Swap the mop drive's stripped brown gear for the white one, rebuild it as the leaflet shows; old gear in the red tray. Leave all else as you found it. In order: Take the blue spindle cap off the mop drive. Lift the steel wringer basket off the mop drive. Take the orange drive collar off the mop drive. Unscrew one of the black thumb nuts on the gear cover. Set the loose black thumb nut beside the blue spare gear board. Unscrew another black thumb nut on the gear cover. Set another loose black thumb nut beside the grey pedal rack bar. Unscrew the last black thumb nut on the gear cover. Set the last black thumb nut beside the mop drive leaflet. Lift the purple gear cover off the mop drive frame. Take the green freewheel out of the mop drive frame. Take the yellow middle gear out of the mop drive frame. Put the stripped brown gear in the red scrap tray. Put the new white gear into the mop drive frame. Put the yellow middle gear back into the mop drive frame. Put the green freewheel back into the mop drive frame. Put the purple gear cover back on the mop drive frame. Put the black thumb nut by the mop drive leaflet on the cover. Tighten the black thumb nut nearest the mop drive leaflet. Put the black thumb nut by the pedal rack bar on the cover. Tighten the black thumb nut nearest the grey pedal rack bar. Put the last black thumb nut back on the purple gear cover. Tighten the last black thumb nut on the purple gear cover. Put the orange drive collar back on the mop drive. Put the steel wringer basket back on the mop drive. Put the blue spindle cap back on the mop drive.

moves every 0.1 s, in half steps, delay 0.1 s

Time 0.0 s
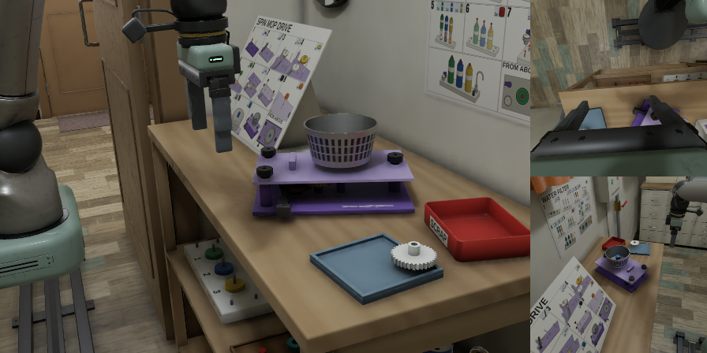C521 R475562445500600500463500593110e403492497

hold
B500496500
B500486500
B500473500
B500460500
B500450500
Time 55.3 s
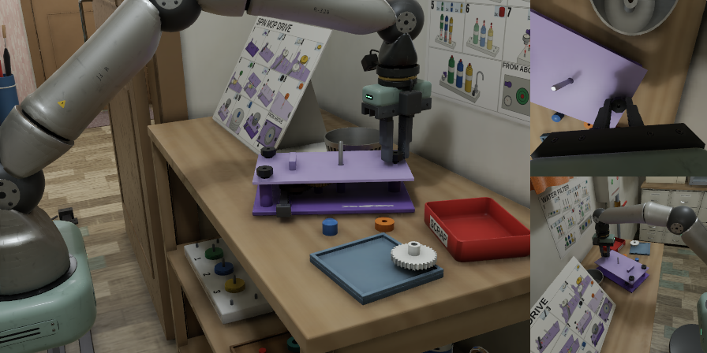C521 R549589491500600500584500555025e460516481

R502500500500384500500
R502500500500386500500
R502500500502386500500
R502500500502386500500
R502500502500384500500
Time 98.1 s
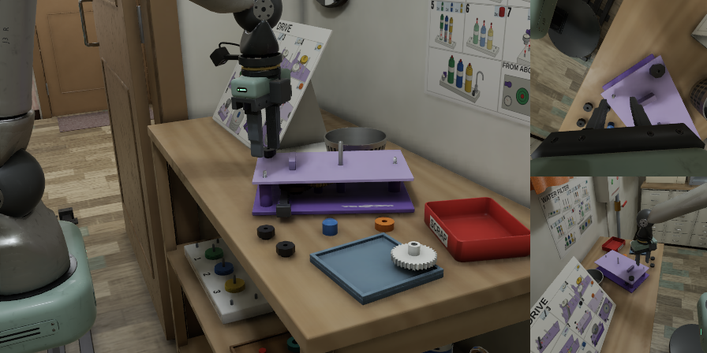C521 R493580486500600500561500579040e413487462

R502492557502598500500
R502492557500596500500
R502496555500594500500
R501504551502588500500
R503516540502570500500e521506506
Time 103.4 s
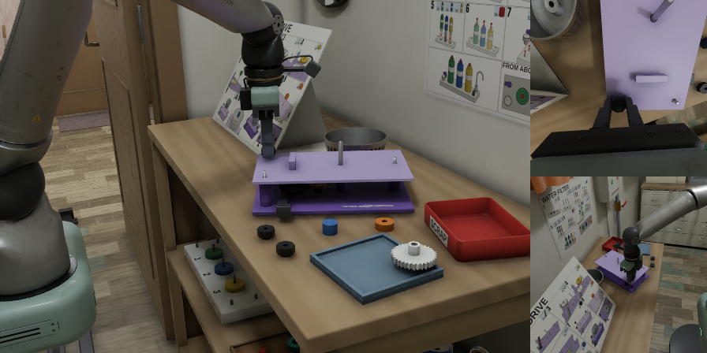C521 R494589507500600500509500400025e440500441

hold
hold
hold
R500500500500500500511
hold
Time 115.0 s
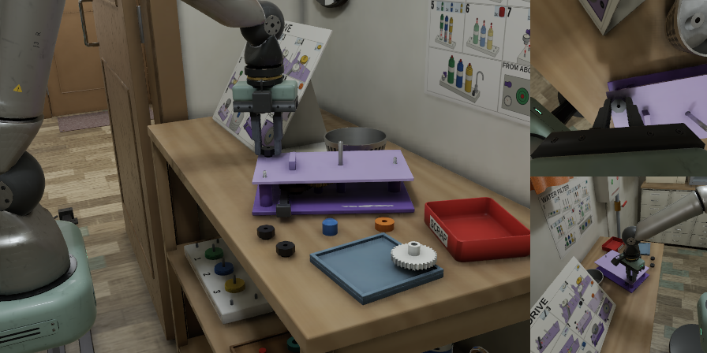C521 R494589507500600500600500505025e423490468

R500500500500384500500
R500500500500384500500
R500500500500382500500
R500500500500382500500e507502482
R500500500500384500500
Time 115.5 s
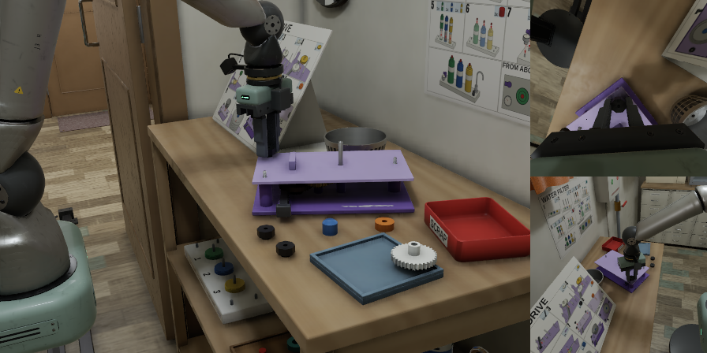C521 R494589507500600500549500587025e424490466

R500500500502384500500
R500500500500382500500
R500500500500382500500
R500500502500382500500
R500500502500384500500e514506479
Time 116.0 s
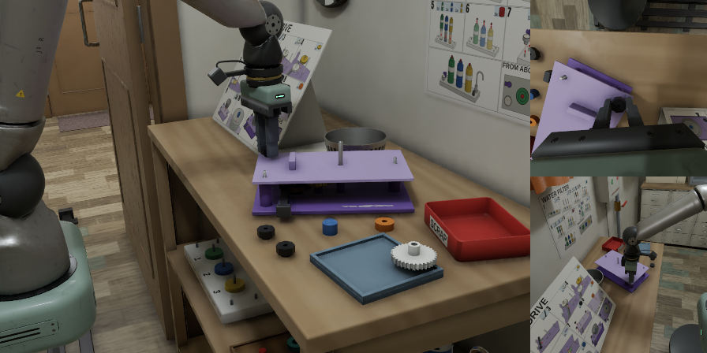C521 R494589507500600500443500582025e426491462

R500500502500384500500
R500500502500384500500
R500500502500382500500
R500500502500382500500
R500500502500384500500e521510470
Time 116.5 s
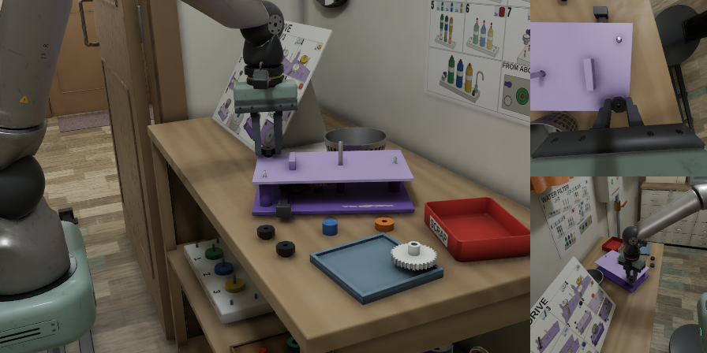C521 R494589507500600500401500485025e429492456

R500500502500384500500
R500500502500382500500
R498500502500382500500
R498500502500384500500e529522458
R498500500500394500500
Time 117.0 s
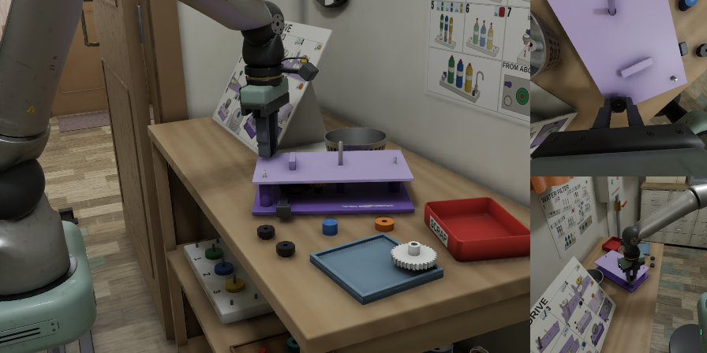C521 R494589507500600499470499405025e435496448

R498500500500408502500
R498500500500436502500
hold
R498500500500494502500
hold
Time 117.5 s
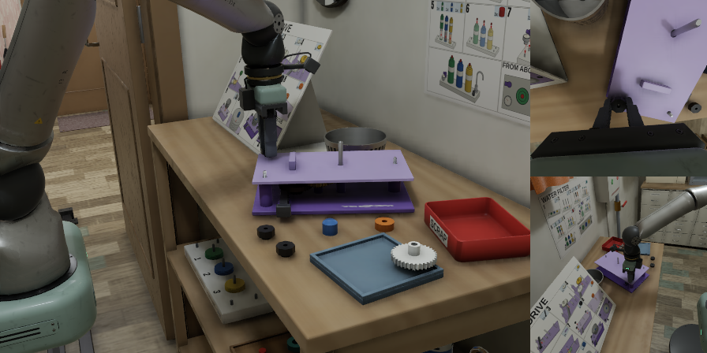C521 R494589507500600500529500404025e441501440

hold
R498500500500502500511
hold
R500500500
hold
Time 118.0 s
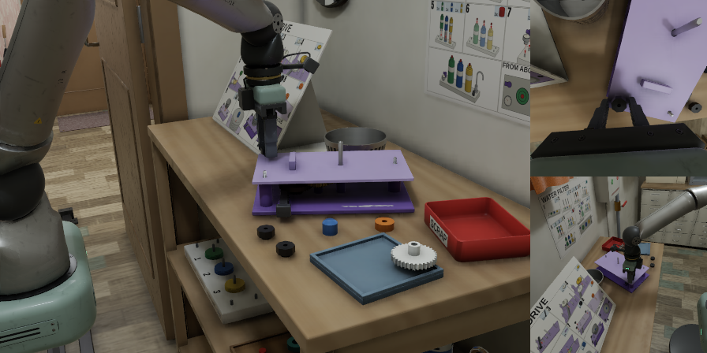C521 R494589507500600500528500404036e441501440

R500500500500516500500
R500500500500548500500
R500500500500578500500
R500500500500602500500
R500500500500614500500
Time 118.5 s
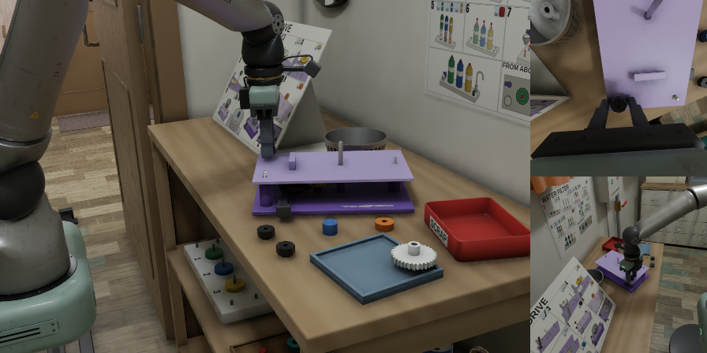C521 R494589507500600500484500401036e438498444

R500500500500616500500
R500498500500616500500
R500498500500616500500
R500500500500616500500e486492523
R500500500500616500500
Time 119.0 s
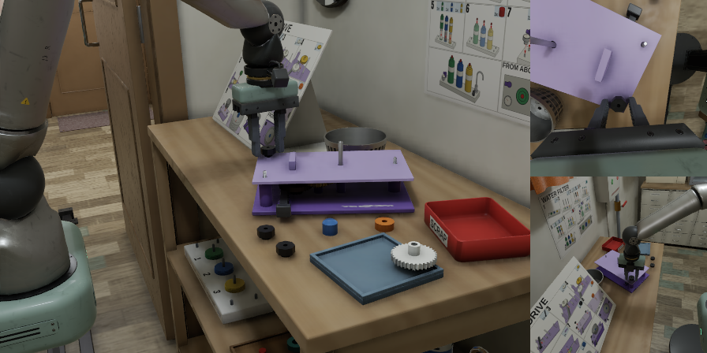C521 R494589507500600500404500471036e431493454

R500500500500616500500
R500500500500616500500
R500500500500616500500
R500500500500616500500
R500500500500616500500
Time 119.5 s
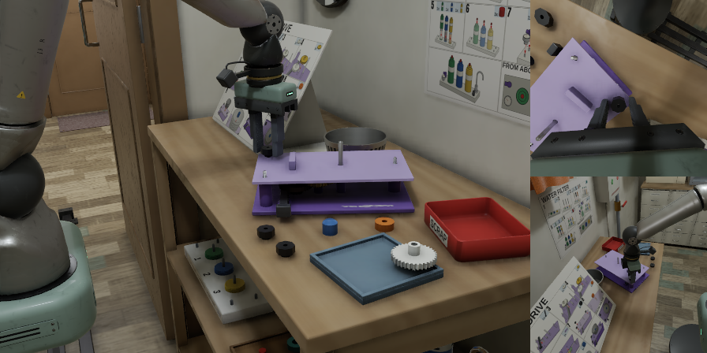C521 R494589507500600500431500573036e427491460

R500500500500616500500
R500500500500618500500
R500500500500616500500e497500507
R500500500500616500500
R502500500500618500500
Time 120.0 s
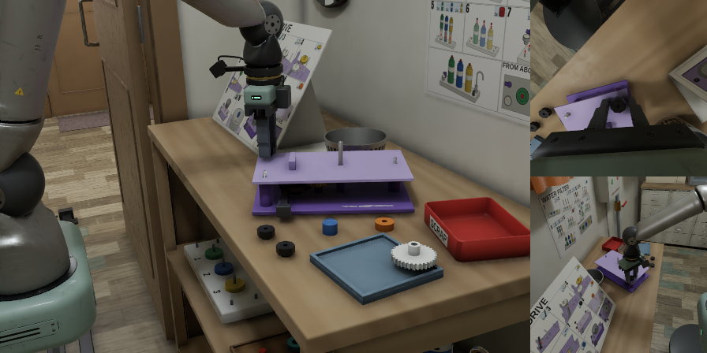C521 R494589507500600500545500589036e425491465

R500500502500616500500
R500500500500616500500
R500500500500616500500
R500500500500618500500
R500500500500608500500
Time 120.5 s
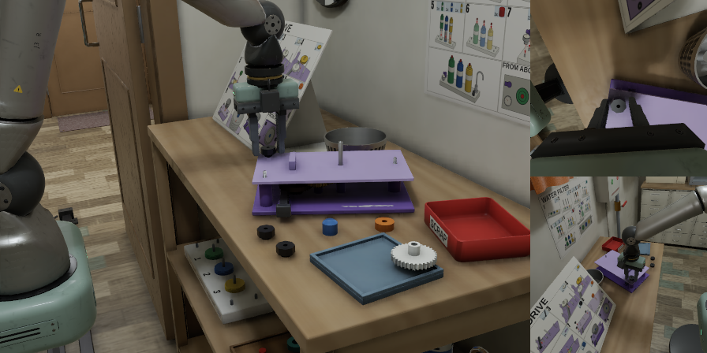C521 R494589507500600500600500510036e423490467

R500500500500590498500
R500500500500562498500
R498500500500528500500
hold
R500500500
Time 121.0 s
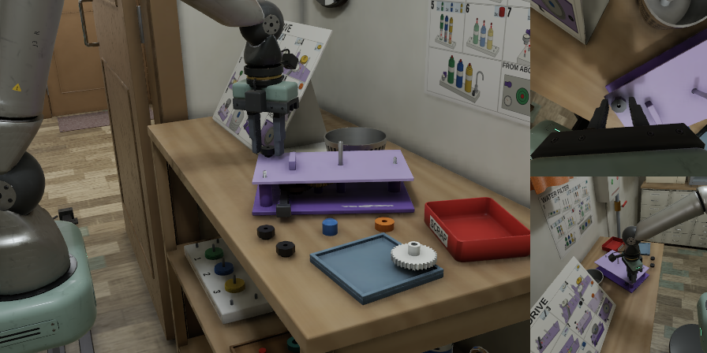C521 R494589507500600500588500452036e422490469

hold
R500500500500500500464
hold
R500500500
hold
R500500500500482500500
R500500500500452500500
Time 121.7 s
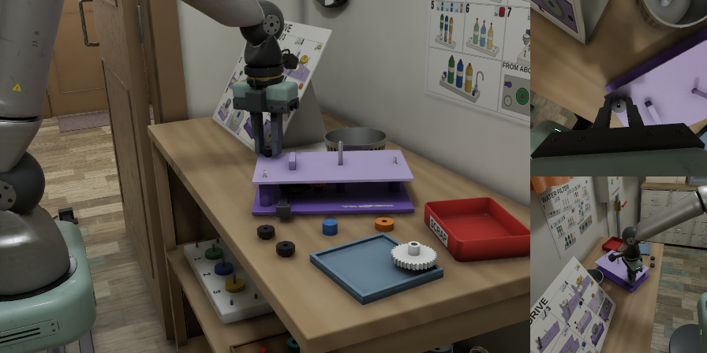C521 R494589507500600500588500452025e422490469

R500500500500422500500
R500500500500398500500e507500484
R500500500500386500500
R500500500500384500500
R500500500500384500500
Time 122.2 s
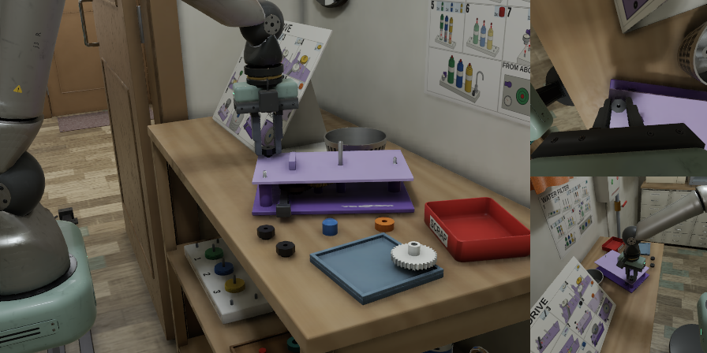C521 R494589507500600500596500527025e423490467

R500500500500384500500
R500500500500384500500
R500500500500382500500
R500500500500382500500
R500500500500384500500e511504482
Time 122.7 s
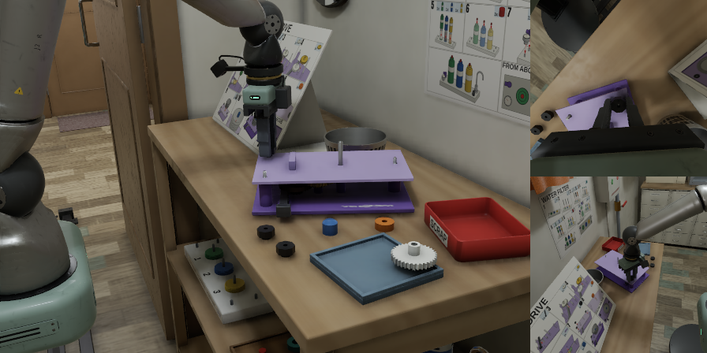C521 R494589507500600500507500600025e425490464

R500500500500384500500
R500500500500382500500
R500500500500382500500
R500500502500384500500
R500500502500384500500e514506477
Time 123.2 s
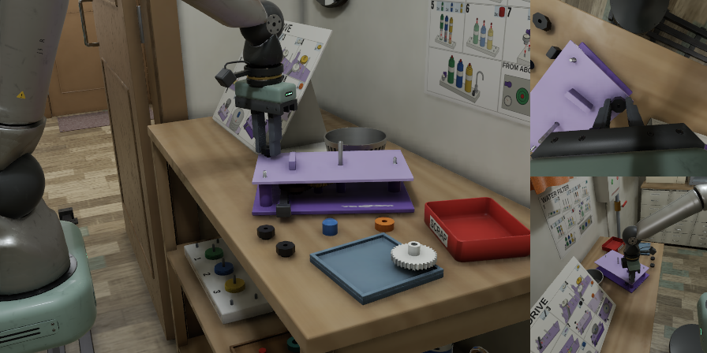C521 R494589507500600500419500559025e427491460

R500500502500382500500
R500500500500382500500
R500500500500384500500
R500500502500384500500e518512468
R500500502500382500500
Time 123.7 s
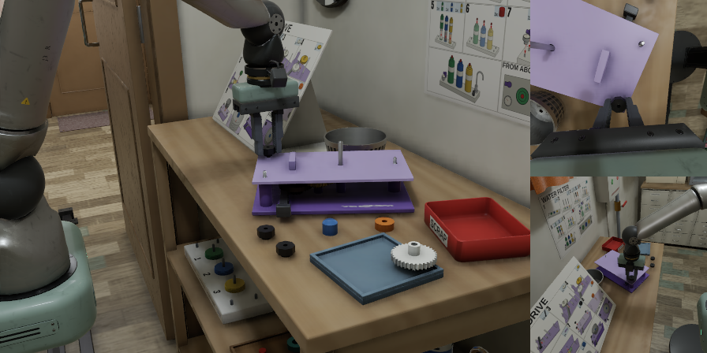C521 R494589507500600499417499444025e432494452

R500500502502382500500
R500500500502384500500
R500500500502394500500
R500500500502410500500e530522462
R500500500500438500500
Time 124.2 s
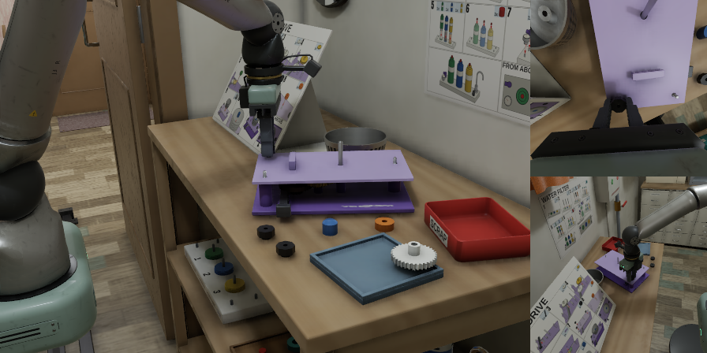C521 R494589507500600499500499400025e438498444

R500500500500472500500
hold
hold
R500500500502500500511
hold
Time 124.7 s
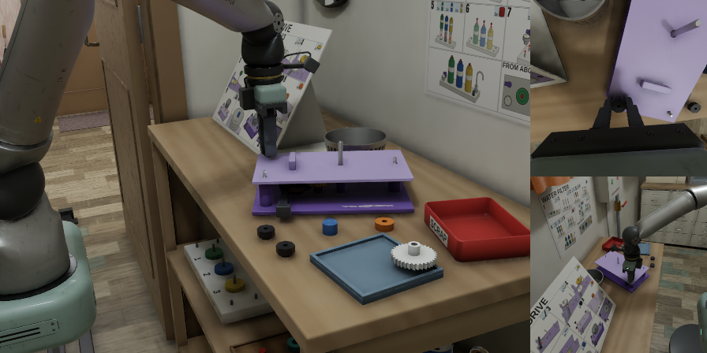C521 R494589507500600499528499404025e441500441

hold
hold
R500500500500504500500
R500500500500524502500
R500500500500550502500
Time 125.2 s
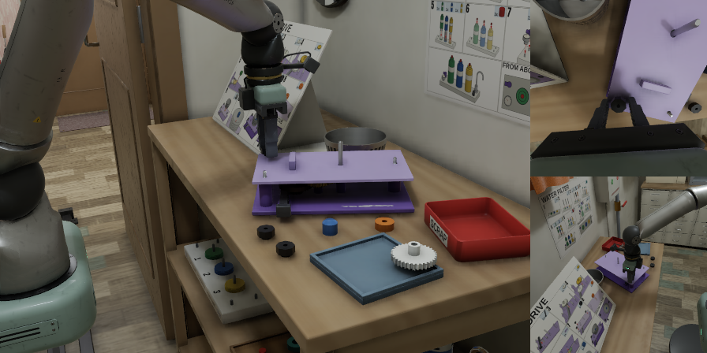C521 R494589507500600500527500404036e440500440

R500500502500580500500
R498500500498602500500
R498500500498612500500
R500500500500614500500
R500498500500614500500
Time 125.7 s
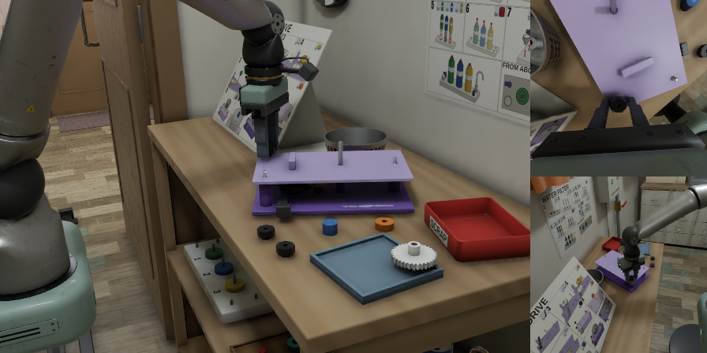C521 R494589507500600500451500413036e434495449

R500498500500614500500
R500500500500614500500e486494523
R500502500500614500500
R502500500500614500500
R500498500500614500500
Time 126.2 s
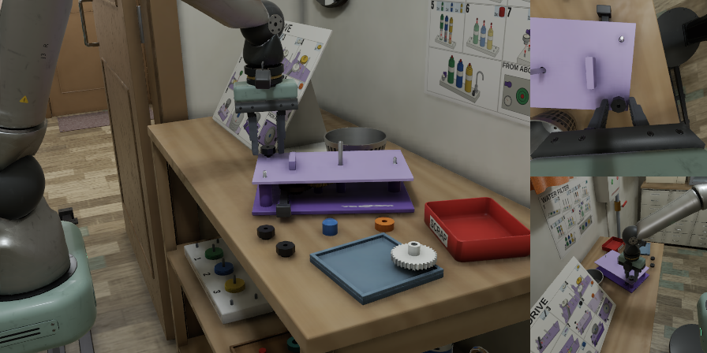C521 R494589507500600500400500503036e429492457

R500500500500614500500
R500500500500612500500
R500500500500614500500
R500500500500614500500
R500500500500614500500
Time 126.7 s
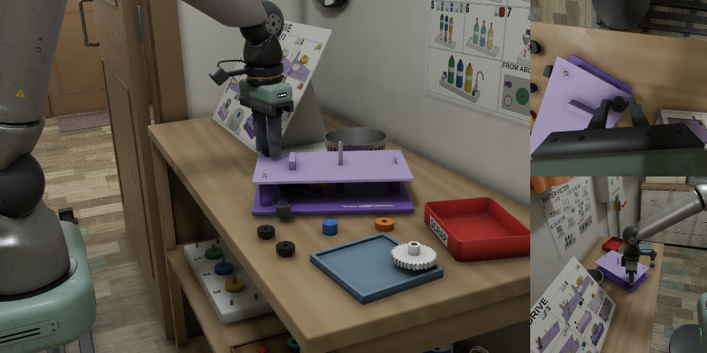C521 R494589507500600500457500590036e425491462

R500500500500610500500e499500506
R500500500500588500500
R502500498500564500500
R500500502500534500500
R500500502500510500500
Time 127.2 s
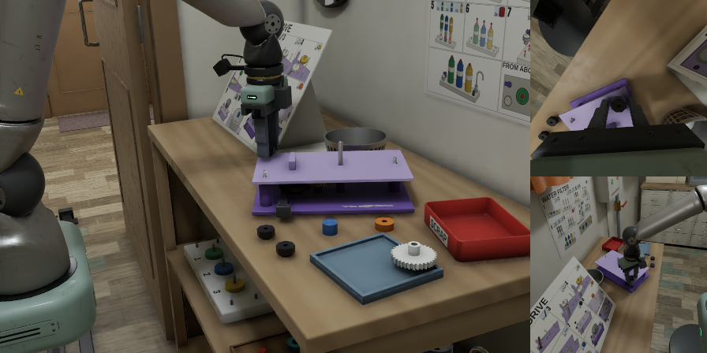C521 R494589507500600500544500590036e424490465

hold
R500500498
hold
hold
R500500500500500500464
hold
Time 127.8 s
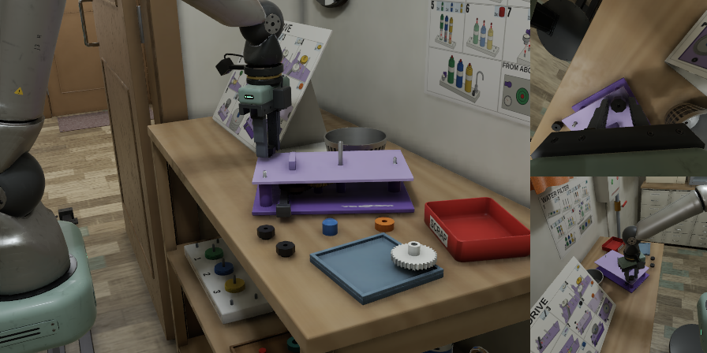C521 R494589507500600500548500588036e424490465

hold
hold
R500500500500488500500
R500500500500466500500
R500500500500436500500
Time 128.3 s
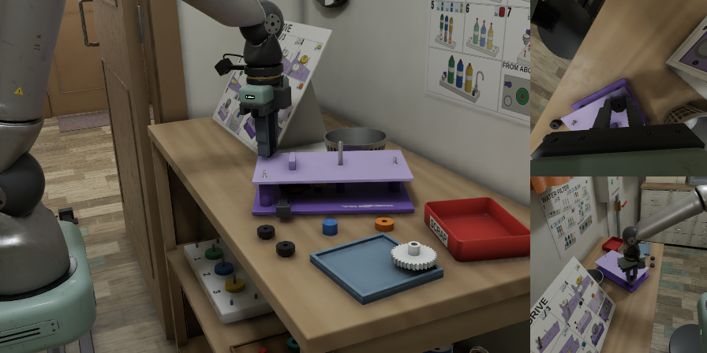C521 R494589507500600500541500591025e424490465

R500500500500408500500
R500500500500394500500
R500500500500390500500
R500500500500388500500
R500500500500388500500e513504481
